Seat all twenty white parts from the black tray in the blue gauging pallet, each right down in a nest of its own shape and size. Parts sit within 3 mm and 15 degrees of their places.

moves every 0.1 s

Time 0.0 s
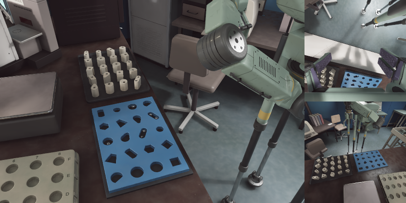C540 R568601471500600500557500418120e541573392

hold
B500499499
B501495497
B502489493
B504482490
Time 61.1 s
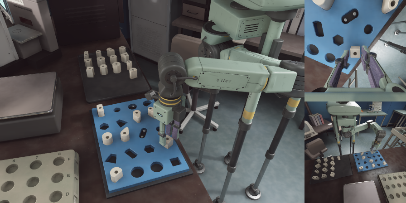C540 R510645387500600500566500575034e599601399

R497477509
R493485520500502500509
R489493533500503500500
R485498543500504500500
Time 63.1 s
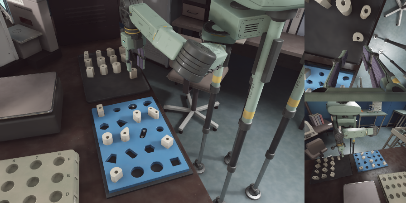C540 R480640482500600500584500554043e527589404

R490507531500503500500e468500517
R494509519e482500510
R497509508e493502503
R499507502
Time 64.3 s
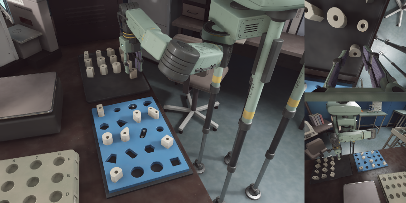C540 R478649489500600500585500552043e517591408

R500510500
R500505499
R500502500
R500501500
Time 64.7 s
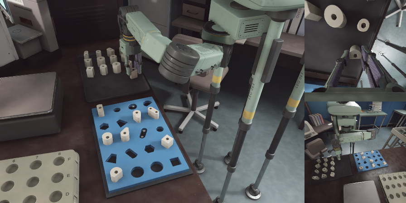C540 R478651489500600501585499552032e517593408

hold
R500501500499500500493
hold
hold
R500489500
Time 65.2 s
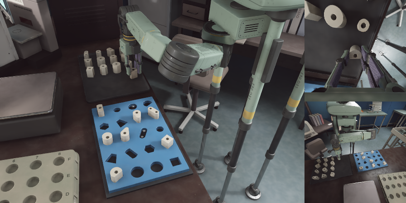C540 R478651489500600500585500552032e517592408

R500477499
R502466493500499500500
R505466486500498500500
R509477472500496500500
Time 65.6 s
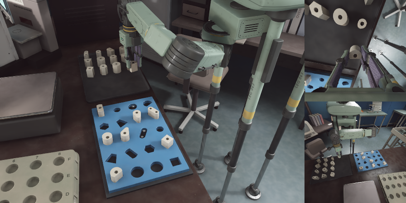C540 R478639486500600500585500553032e521588407

R513491461500494500500
R516499450500492500500
R518500446500491500500
R518500445500491499500
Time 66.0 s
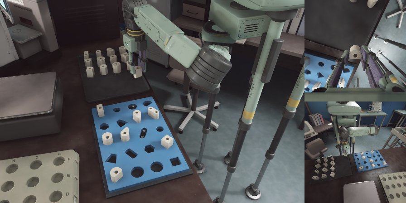C540 R484637468499600501579500562032e540593397

R518500444499491499500
R518501446499492499500e557502493
R516502451499493500500e554498498
R513505461499494500500
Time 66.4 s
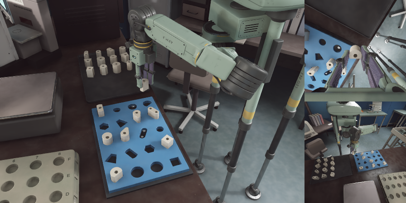C540 R491637446500600501571500570032e563596393

R509510473499495500500
R504515485
R502517494
R500515500
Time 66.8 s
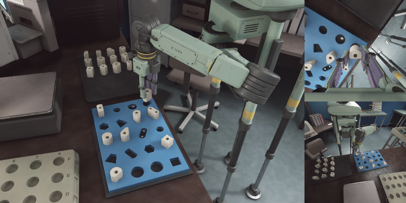C540 R494642438500600500568500573032e569601392

R500510501
R500505500
hold
hold
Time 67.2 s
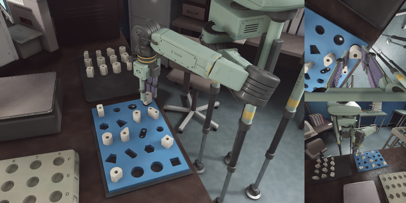C540 R494645438500600500568500573032e570602392

hold
R500501500
R499503500
R499505500
R500505501
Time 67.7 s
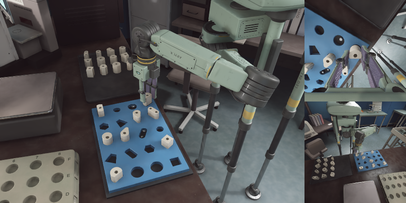C540 R494646438500600500568500573032e569602392

R501504501500499500500
R500505500
R500505499
R500505500
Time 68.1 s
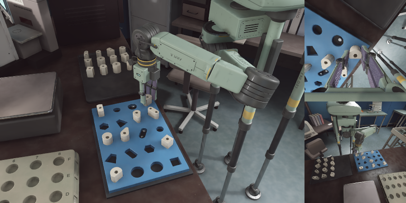C540 R494648438500600500567500574032e570603391

R500504500
R500505500
R500504500
hold
hold
R500500500
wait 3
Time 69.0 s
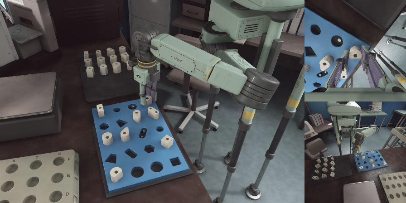C540 R494650438500600500567500574032e570604391

R500500500500500500510
R500500500500500500509
hold
hold
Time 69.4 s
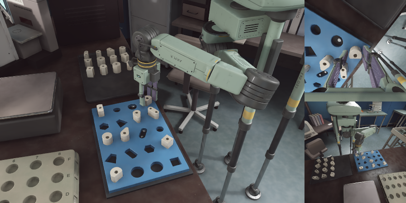C540 R494650438500600500567500574041e570604391

R500496500
R500485500
R499476502
R497475508
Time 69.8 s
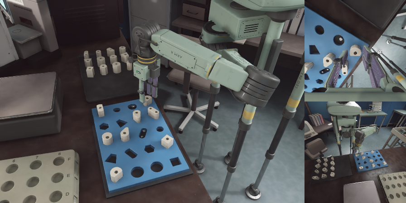C540 R494644439500600500567500574041e569601392

R494483517500500500492
R490492530
R487497541
R484500548500499499500
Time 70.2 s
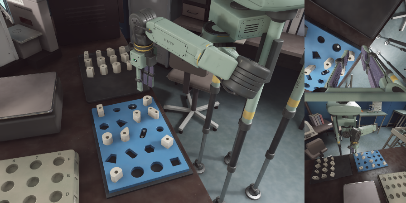C540 R490640450500600500567501574033e559595394

R483500550
R483500551e450487513
R484500552e444498514
R484501551501499500500e446497518
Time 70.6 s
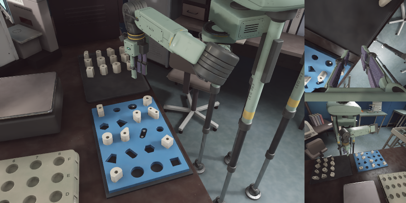C540 R483640471501600499566500575033e538589400

R483500551e444503520
R483500551e445503525
R483501551e447504529
R484500549501499501500e450506532
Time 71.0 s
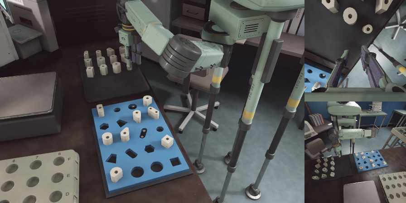C540 R477640492501600500566500575033e515589411

R486501543e459506530
R489506533
R493510520
R497510509
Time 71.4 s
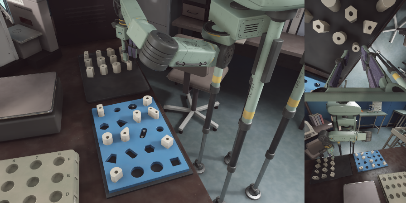C540 R472642506500600500565500576033e502590421

R499507503500500500500
R500504500
hold
hold
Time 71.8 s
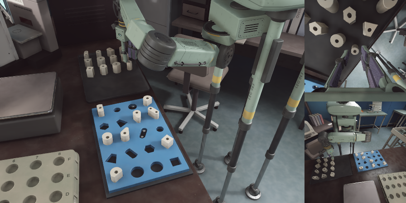C540 R472644506500600500565500576033e502591421

hold
R500507500
R500514500
R500517500
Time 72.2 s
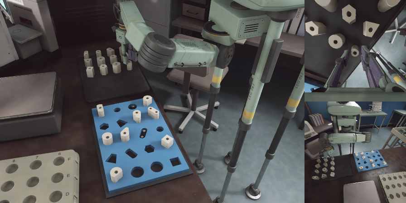C540 R472648506500600500565500576033e501592421

R500514500500499500483
R501509500
R500505500
hold
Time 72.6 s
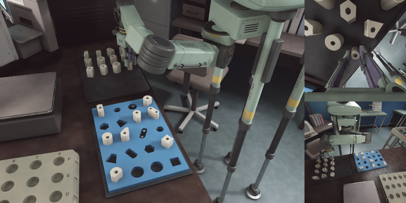C540 R472651506500600500565500576023e501593421

hold
R500489500
R500477499500500500492
R502467494
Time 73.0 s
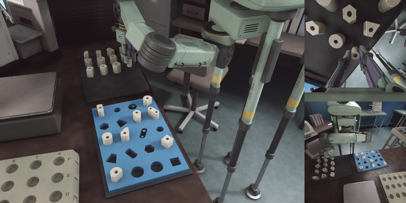C540 R472645506500600500565500576022e502592421

R505465487
R508476474500499500500
R512491463500498500500
R515499453500497500500
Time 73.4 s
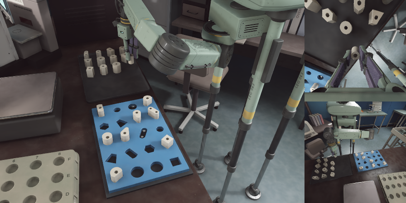C540 R476637494499600501563500578022e510589414

R517500449500496499500e541516465
R518500447499496499500e544518467
R518501447499497499500e548515471
R517501448499497500500e557502477
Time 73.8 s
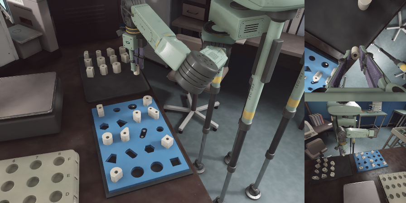C540 R483637473500600501559500581022e529596400

R518500447499496500500e559502481
R518500446499496500500e561499487
R517500447500497499500e559500491
R517500447500497499500e560495497
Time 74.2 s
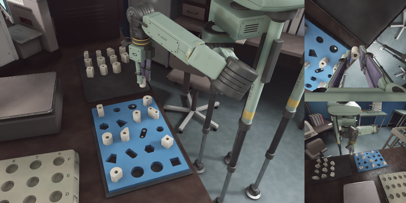C540 R490637451500600501555499583022e554597394

R518500447499497500500e557496501
R518500447499496500500e552501502
R517500448499496500500e548496507
R517500448499496500500e542499508
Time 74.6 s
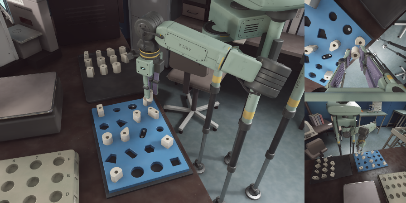C540 R497637429500600501551500586022e576596394

R517500447499497500500e537503507
R517500448500497500500e533498510
R515502454499497499500e526494510
R512505464499497500500e518499507
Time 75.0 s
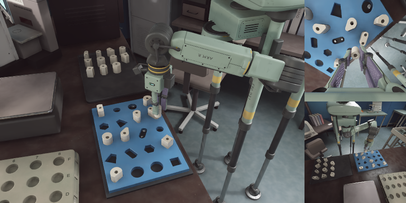C540 R504637409500600500547499588022e590596398

R508510476e511507502
R504515487
R501517495
R500515500
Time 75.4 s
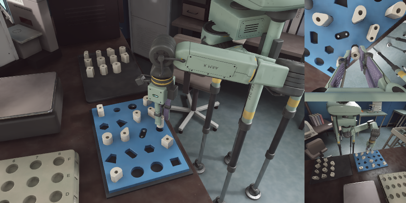C540 R505643404500600500546500589022e594599398

R500510500
R500504500
hold
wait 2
R499502500
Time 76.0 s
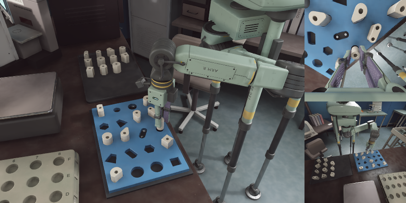C540 R505645404500600500546500589022e594600398

R499503499
R499505499
R500505500
R500505500
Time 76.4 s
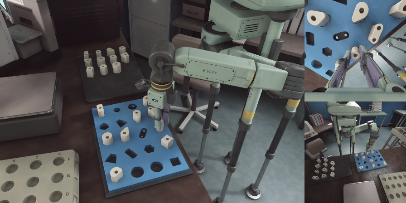C540 R505647404500600500546500589022e594601398

R500505500
R500505500
R500506500
R500506500
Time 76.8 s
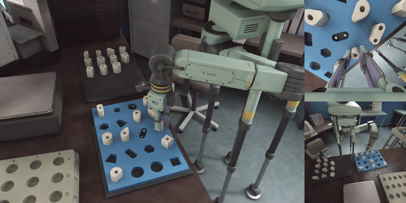C540 R505649404500600500546500589022e594602397

R500505500
hold
R500502500
hold
hold
R500500500
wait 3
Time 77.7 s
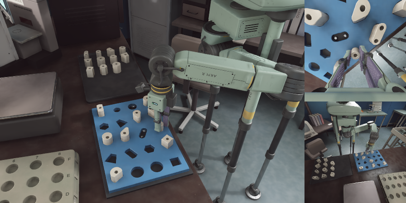C540 R505650404500600500546500589022e594603397

R500500500500500500510
R500500500500500500509
hold
hold
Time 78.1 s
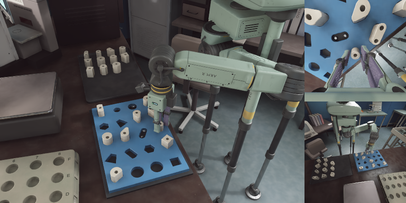C540 R505650404500600500546500589031e594603397

R500496500
R500485500
R499476502
R496476508
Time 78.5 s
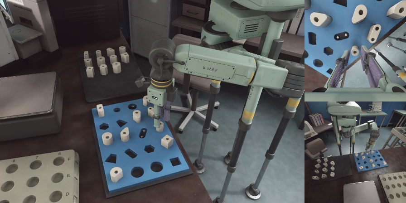C540 R505643404499600500546500589031e594600398

R492483517500500499515
R485491530
R480497540500499500500
R477500546
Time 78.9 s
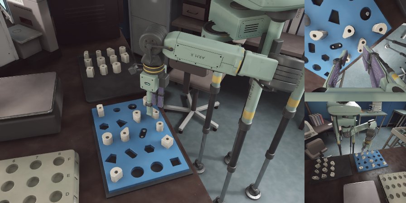C540 R498640418500600500545500589046e586594397

R476500549
R475500550
R475500550e456489498
R475500551501499500500e450499496
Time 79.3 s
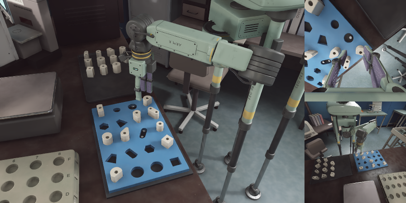C540 R488640438500600499545500589046e571588396

R475500551e447499499
R476500549e445504501
R475500550e443502506
R476501550e444502510
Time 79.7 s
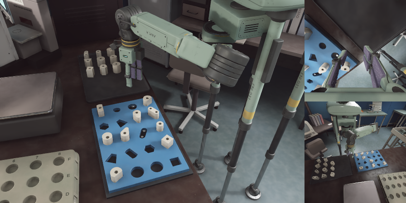C540 R478640459500600500544500590046e548589397

R475500551e440504515
R476500550500499500500e444501519
R475500549e446501523
R476500549e447506526
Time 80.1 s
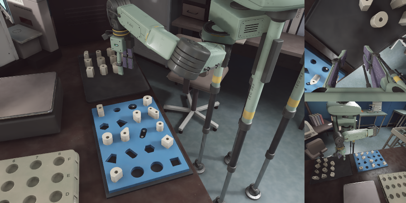C540 R468640480501600499543500590046e524589406

R476500550e450505529
R477501547501499501500
R479501542
R484506531
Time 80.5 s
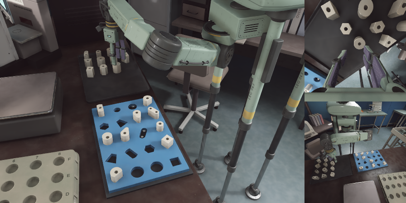C540 R460640498500600500543500590046e505589419

R490509520
R495510509
R498507502
hold
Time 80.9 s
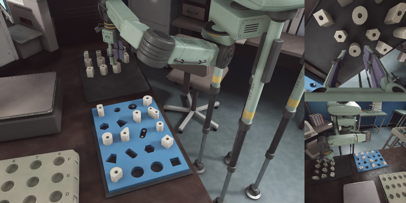C540 R458644502500600500543500590046e501589423

hold
hold
R501507500
R500515500
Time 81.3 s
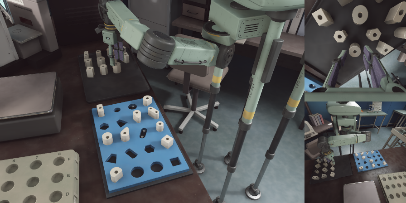C540 R458646502500600500543500590046e501590422

R500517500
R500514500500500500483
R500509500
R500505500
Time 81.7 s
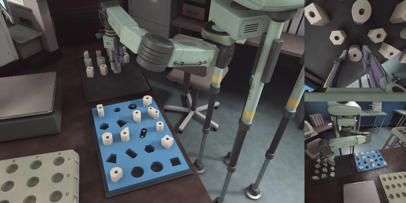C540 R458651502500600500543500590036e500592422

R500502500
hold
hold
R500490500500500500492
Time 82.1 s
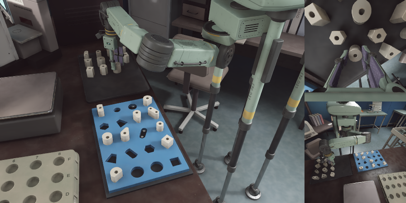C540 R458651502500600500543500590035e500592422

R500477499
R501465493
R503465486500499500500
R506476473500497499500
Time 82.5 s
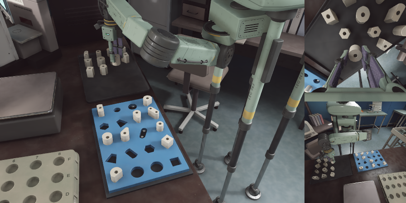C540 R458638498499600500542500591035e504588421

R509490461500496499500
R511499451500495500500
R511500447499495500500
R512500445499494499500e538511471
